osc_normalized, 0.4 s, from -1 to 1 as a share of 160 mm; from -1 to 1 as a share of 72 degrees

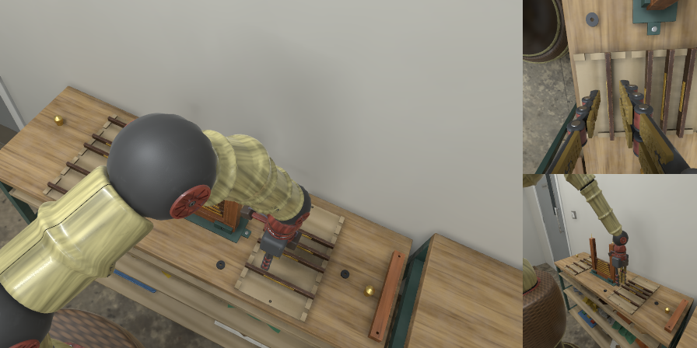R 495 -228 121, 0 1 -100, 100 1 0, 27. Base. Camera 72 -278 1103, 54 15 -83, 42 -90 12

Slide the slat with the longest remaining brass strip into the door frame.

[0.452, -0.297, -0.202, 0.002, 0.001, 0.000, 0.59, 0.000, 0.000, 0.000]
